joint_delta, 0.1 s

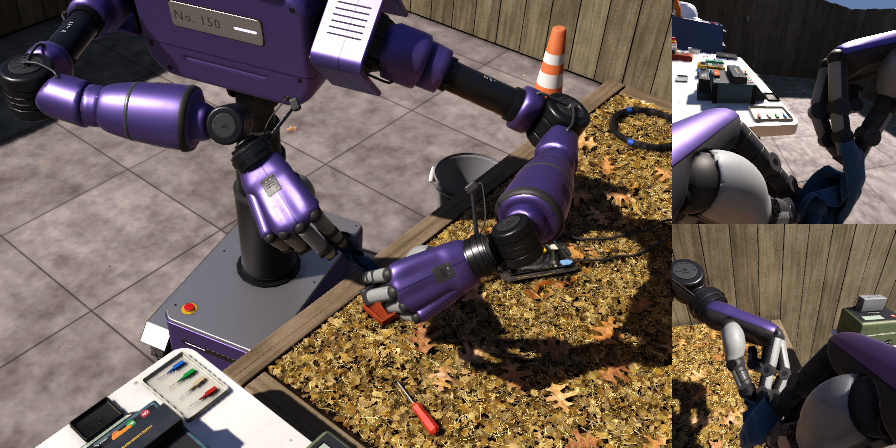R joints 94 -10 -93 95 -120 48 -97, 444 457 894, -36 37 -86, 72 69 0, 0, tips 26 71 219, 42 90 220, 11 92 221, -18 75 98, -39 74 89. L joints -37 60 42 110 125 -69 -17, 454 562 822, -21 -70 -68, -93 35 -7, 0, tips 25 -70 219, 42 -87 220, 11 -90 219, -18 -75 98, -39 -73 89. Torso joints 343. Camera 1665 1085 2066, -69 -35 -63, -45 89 0

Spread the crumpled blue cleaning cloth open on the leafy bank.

R498494498522446557610500t502522493i497489496m499489495r500500500l501500500 L480523552530451496522500t503476492i498509496m499507496r500500499l501500500
